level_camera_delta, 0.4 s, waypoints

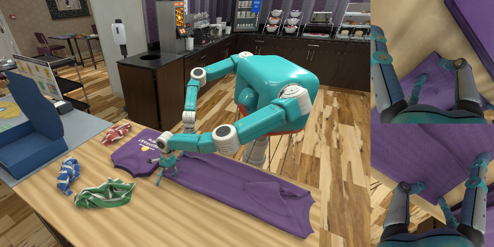R 8 770 903, 0 100 -1, -86 0 50, 34, tips 0 -24 123, 92 0 112, 0 24 123, -96 0 108. L -104 771 708, 0 100 1, -86 0 50, 34, tips 0 24 123, 96 0 108, 0 -24 123, -95 0 110. Base. Camera 1590, -1 55 84, 100 2 0

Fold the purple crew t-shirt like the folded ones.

R500503500500500499501t500500500i504500496m500500500r500500500 L500504500500499500499i500500500m500500500r500500499 B501500500
